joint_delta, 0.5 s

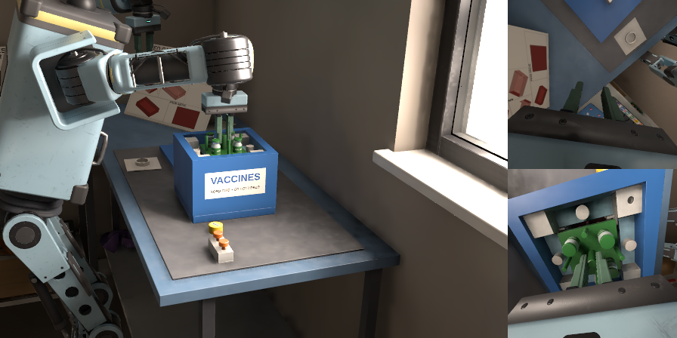R joints 123 39 -107 120 -83 79 -10, 397 -152 191, 0 0 -100, -100 3 0, 15. L joints 134 85 -88 133 111 -108 -7, 295 372 319, 0 0 -100, -85 -52 0, 34. Torso joints 472. Base. Camera -97 -1655 715, 34 87 -36, 94 -35 3

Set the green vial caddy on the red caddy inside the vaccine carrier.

R442488454491424447514485 L498500498500498502499500 T501 B500500500
